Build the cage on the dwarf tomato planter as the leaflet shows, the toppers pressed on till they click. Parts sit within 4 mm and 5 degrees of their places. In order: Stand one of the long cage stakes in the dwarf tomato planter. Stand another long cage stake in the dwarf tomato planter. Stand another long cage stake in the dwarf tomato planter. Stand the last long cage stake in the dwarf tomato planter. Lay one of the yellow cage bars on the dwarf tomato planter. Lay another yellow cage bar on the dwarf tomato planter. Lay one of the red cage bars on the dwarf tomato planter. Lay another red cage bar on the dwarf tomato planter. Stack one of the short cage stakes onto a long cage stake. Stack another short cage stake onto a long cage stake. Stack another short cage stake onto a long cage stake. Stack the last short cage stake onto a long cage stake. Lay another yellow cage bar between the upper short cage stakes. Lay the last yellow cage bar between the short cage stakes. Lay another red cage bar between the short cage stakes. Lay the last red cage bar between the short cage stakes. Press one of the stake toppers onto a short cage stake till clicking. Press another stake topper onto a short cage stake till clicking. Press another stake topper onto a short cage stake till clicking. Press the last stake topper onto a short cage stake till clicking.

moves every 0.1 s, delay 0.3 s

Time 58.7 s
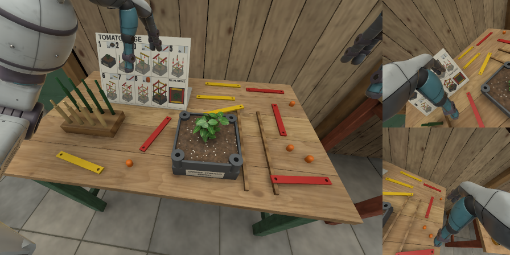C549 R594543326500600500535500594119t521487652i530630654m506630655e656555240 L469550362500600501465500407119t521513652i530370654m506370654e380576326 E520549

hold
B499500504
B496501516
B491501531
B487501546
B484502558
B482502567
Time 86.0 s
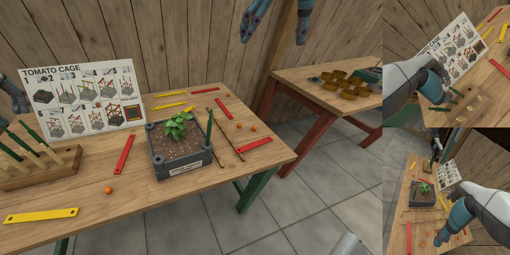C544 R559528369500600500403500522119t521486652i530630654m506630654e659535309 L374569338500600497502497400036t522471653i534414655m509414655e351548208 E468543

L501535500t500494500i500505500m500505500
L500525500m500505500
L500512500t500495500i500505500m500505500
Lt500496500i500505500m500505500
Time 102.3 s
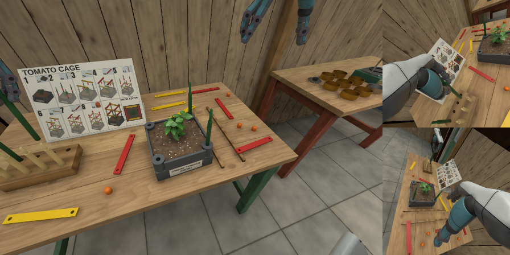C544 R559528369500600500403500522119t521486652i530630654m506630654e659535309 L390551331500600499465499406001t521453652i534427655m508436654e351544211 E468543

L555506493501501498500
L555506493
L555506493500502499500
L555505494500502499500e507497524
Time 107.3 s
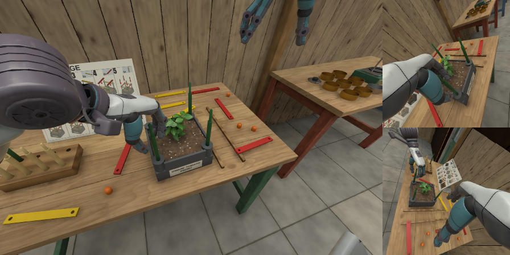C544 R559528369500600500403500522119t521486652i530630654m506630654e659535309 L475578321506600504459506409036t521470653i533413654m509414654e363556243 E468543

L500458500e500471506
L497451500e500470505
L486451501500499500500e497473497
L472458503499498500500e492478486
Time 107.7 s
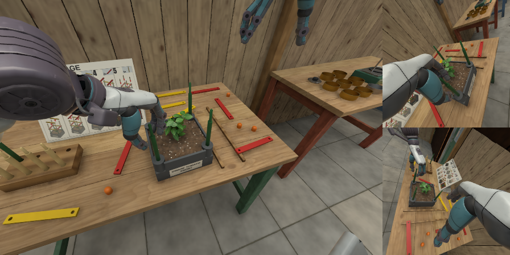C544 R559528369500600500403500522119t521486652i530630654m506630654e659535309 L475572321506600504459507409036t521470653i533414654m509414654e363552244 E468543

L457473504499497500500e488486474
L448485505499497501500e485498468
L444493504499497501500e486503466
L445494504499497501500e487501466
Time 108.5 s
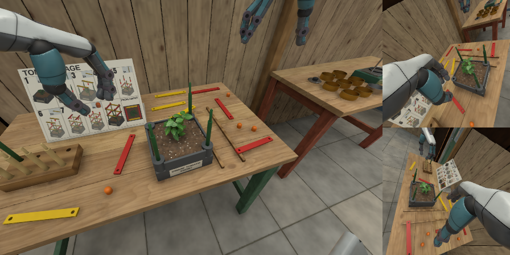C544 R559528369500600500403499522119t521486652i530630654m506630654e659535309 L450548323505600504464505407036t521470653i533414654m509414654e356540228 E468543

L445504504499497502500
L445504504499496502500e495502478
L445505505499496502500e496500480
L445507505499497501500e497502483
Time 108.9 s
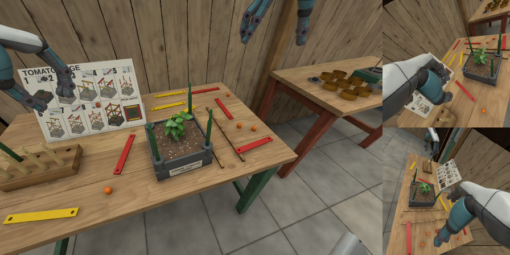C544 R559528369500600500403499522119t521486652i530630654m506630654e659535309 L423547325504600502469503405036t521470653i533414654m509414654e352542216 E468543

L446510504499497501500e498504486
L446512504499496502500e498505487
L446513504499496502500e499504491
L446514504499497502500e499504492
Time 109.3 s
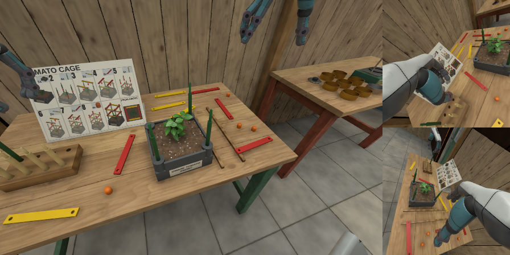C544 R559528369500600500403499522119t521486652i530630654m506630654e659535309 L399549327503600500473501404036t521470653i533414654m509414654e350543208 E468543

L447514504499497501500e499503493
L448515504499497501500
L449517504499497502500
L454521504499497502500
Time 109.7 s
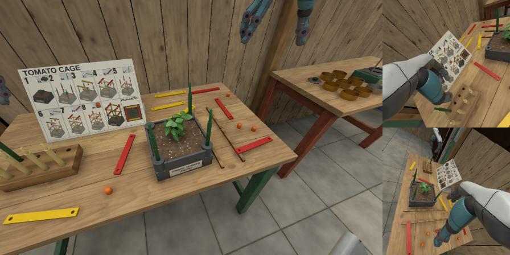C544 R559528369500600500403500522119t521486652i530630654m506630654e659535309 L375554329501600499478499402036t521470653i533414654m509414654e350546204 E468543

L470524503
L487524501
L497515500
L500504500501499501500
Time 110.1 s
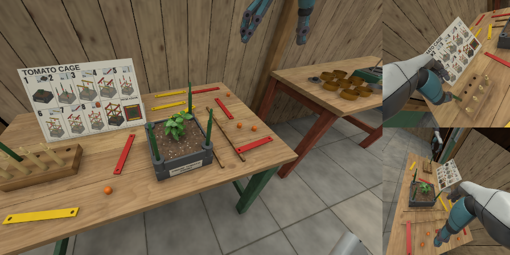C544 R559527369500600500403500522119t521486652i530630654m506630654e659535309 L354561330501600497482497402036t521470653i533414654m509414654e350548203 E468543

hold
L500500500
hold
hold
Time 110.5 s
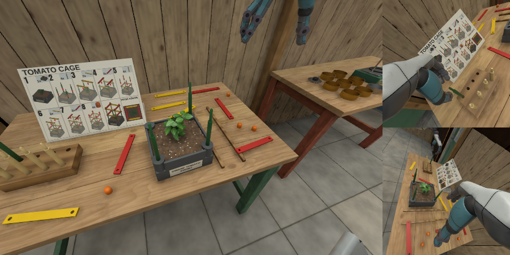C544 R559527369500600500403500522119t521486652i530630654m506630654e659535309 L350568331500600497483497401036t521470653i533414654m509414654e350550202 E468543

L500513500
L500527500e500507495
L500538500499500500500e501512493
L500540500t500499500e501513494
L500536500t500496500i500503500m500504500e501512494
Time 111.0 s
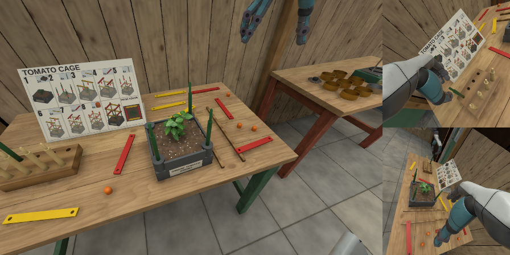C544 R559527369500600500403500522119t521486652i530630654m506630654e659535309 L350570331500600498484498401036t521470653i533414654m509414654e350551201 E468543

L500525500t500496500
L501512500t500496500i500504500
L501505500t500496500i500504500m500504500
hold
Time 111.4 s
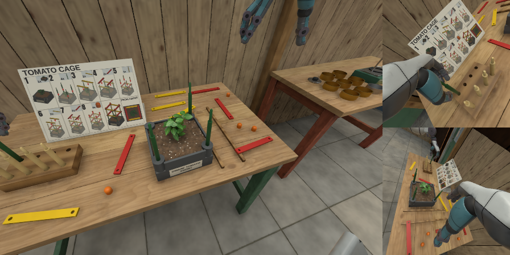C544 R559528369500600500403500522119t521486652i530630654m506630654e659535309 L350586331500600496484496401034t521469653i533414654m509415654e350556199 E468543

Lt500497500i500504500m500504500
Lt500497500i500504500m500504500
Lt500497500m500504500
Lt500496500i500504500m500504500
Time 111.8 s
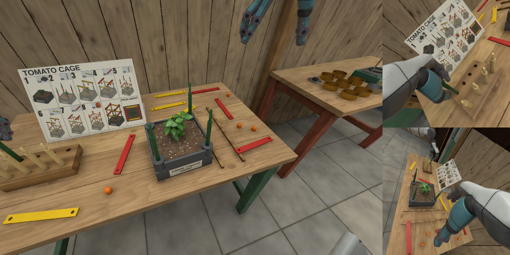C544 R559528369500600500403500522119t521486652i530630654m506630654e659535309 L350589331500600497484497401025t522464653i533419654m509419654e350558198 E468543

L500499500t500496500i500504500m500504500
L500494500t500496500i500504500m500504500
L500488500t500496500i500504500m500504500
L500480500t499496500i500504500m500504500
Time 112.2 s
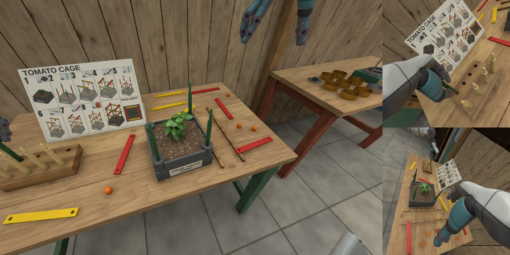C544 R559528369500600500403500522119t521486652i530630654m506630654e659535309 L350589331500600497484497401016t522460653i533424654m509425654e350558198 E468543

L500475500t499496500i500504500m500504500
L500476500t500501500i500505500m500500501
L500482500t501497499i500501500m500501500
L500491500t501493498i499501499m499502498
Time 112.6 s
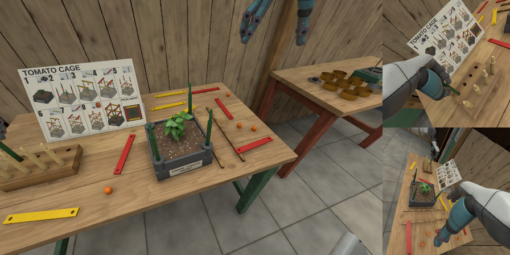C544 R559528369500600500403500522119t521486652i530630654m506630654e659535309 L350586331500600497484497401007t522456653i534428654m509429654e350556199 E468543

Lt501491497m499503498
Lt501494498
Lt500494499i500504499m500503499
Lt500495499
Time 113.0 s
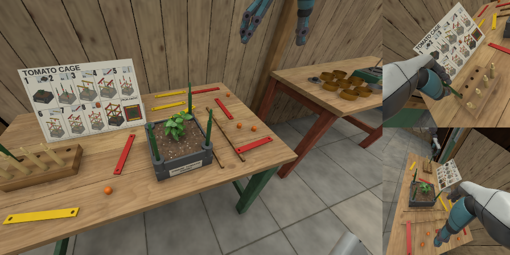C544 R559528369500600500403500522119t521486652i530630654m506630654e659535309 L350577331500600497484497401005t522455653i534430655m509430655e350554200 E468543

hold
hold
L504489502
L511478504e500491505
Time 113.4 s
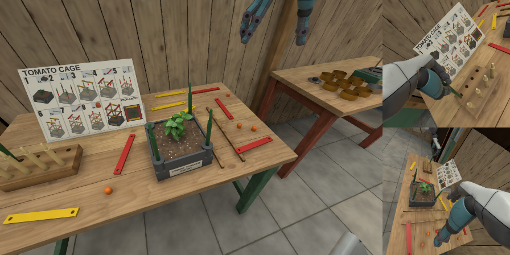C544 R559528369500600500403500522119t521486652i530630654m506630654e659535309 L350577331500600497484497401003t522454653i534430655m509431654e350554200 E468543

L527475508501500500500e500489509
L542479511e501493513
L549482513e502495517
L549482513501500499500t500493498i499504499m500503499e502493518
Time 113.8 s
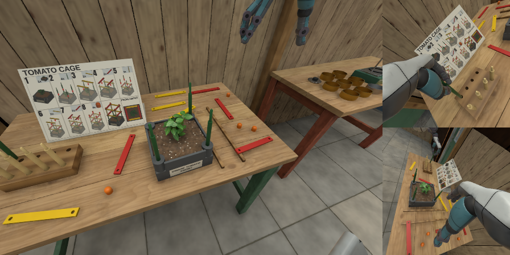C544 R559528369500600500403500522119t521486652i530630654m506630654e659535309 L352572332500600497484497401003t522454653i534430655m509431654e350552202 E468543

L549483513t500492497i498505498e503494520
L549484513501501498500m500504498e504494522
L550486514e505493524
L551488513501500499500t501492498e506494526
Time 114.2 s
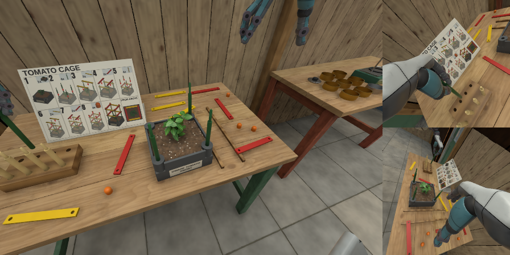C544 R559528369500600500403500522119t521486652i530630654m506630654e659535309 L369565336500600498484498401003t522454653i534430655m509431654e351549208 E468543

L552490514501500499500e507495528
L551491514e508495529
L551492514501500499500e509495529
L551494513501500499500e510495529
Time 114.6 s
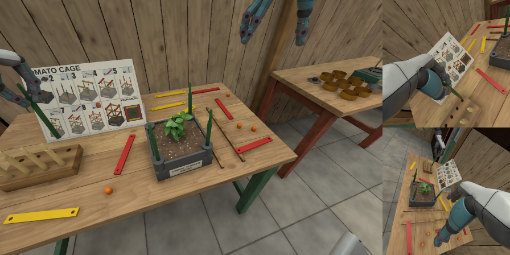C544 R559528369500600500403500522119t521486652i530630654m506630654e659535309 L393558342501600499483499401003t521454653i533430654m509431654e353546219 E468543

L552496513501500499500e512496531
L552497514501501499500e514496533
L552500514501501499500e516497534
L552502513501500499500e516498532
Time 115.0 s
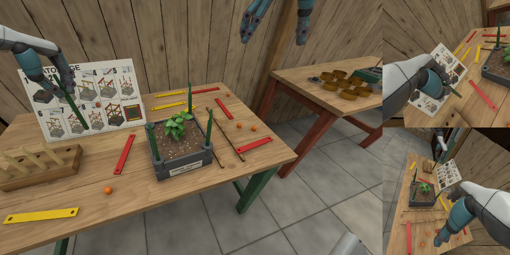C544 R559528369500600500403500522119t521486652i530630654m506630654e659535309 L415555348503600500484500401003t521454653i533430654m509431654e357544231 E468543

L552503513502500499500e519498534
L552503514e519498532
L550506513501500499500
L545509512501500499500
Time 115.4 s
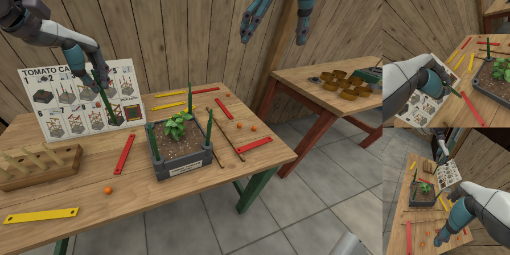C544 R559528369500600500403500522119t521486652i530630654m506630654e659535309 L438554354504600501483501401003t521454653i533430654m509431654e363542246 E468543

L528517507
L510521502
L500515499
hold
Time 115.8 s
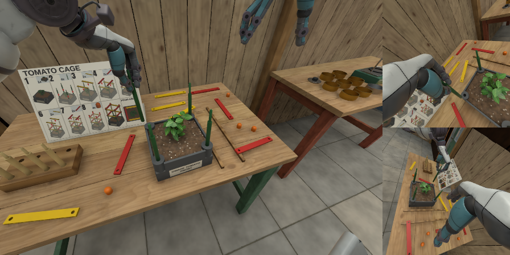C544 R559528369500600500403500522119t521486652i530630654m506630654e659535309 L459558360505600502483503401003t522454653i533430654m509431654e372543260 E468543

hold
hold
hold
hold
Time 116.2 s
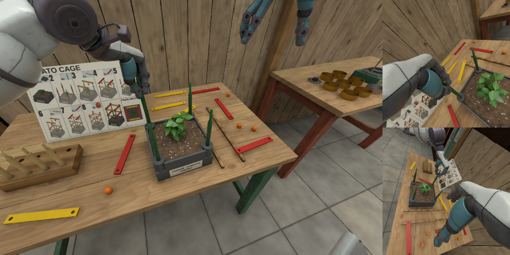C544 R559528369500600500403500522119t521486652i530630654m506630654e659535309 L462563361505600503483503401002t522454653i533430654m509431654e373546261 E468543

hold
L500502501500500501500
L500505501
L500507501
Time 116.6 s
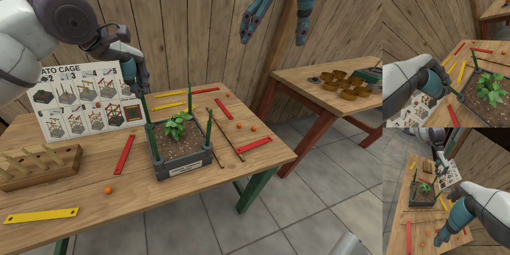C544 R559528369500600500403500522119t521486652i530630654m506630654e659535309 L462563361505600503483503401003t522454653i533430654m509431654e373546260 E468543

L500506500
L500504500
hold
L500500500
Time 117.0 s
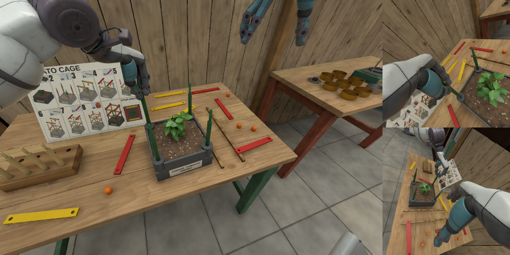C544 R559528369500600500403500522119t521486652i530630654m506630654e659535309 L461565361504600503483503401002t522454653i533430654m509431654e373547261 E468543

Le499496499
hold
hold
hold
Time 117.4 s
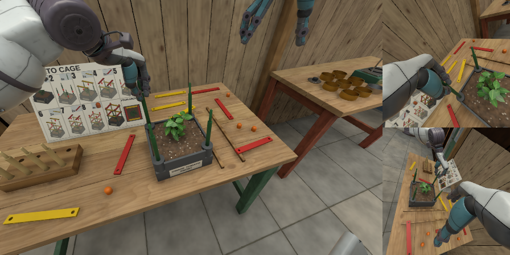C544 R559528369500600500403500522119t521486652i530630654m506630654e659535309 L462566361504600503483503401002t522454653i533430654m509431654e373548261 E468543

L500506500
L500512500
L500516500
L500517500t500494498m500502499
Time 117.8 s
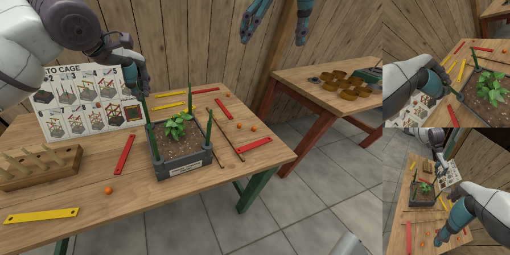C544 R559528369500600500403500522119t521486652i530630654m506630654e659535309 L462566361504600503483503401002t522454653i533430654m509431654e373547260 E468543

L500515500t500498500i500501500m500501500
L500510500t500501500i500499500m500499500
L500505499
Lt500501500i500499500m500499500
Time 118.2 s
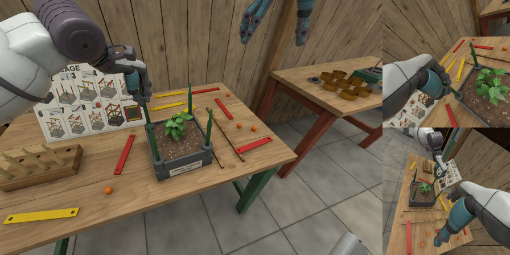C544 R559528369500600500403500522119t521486652i530630654m506630654e659535309 L462572361504600502483503401003t521454653i533430654m509431654e373550260 E468543

Lt500501500i500499500m500499500
Lt500503500i500497500m500496500
Lt500507500i500493500m500491500
Lt500510500i500489500m500487500
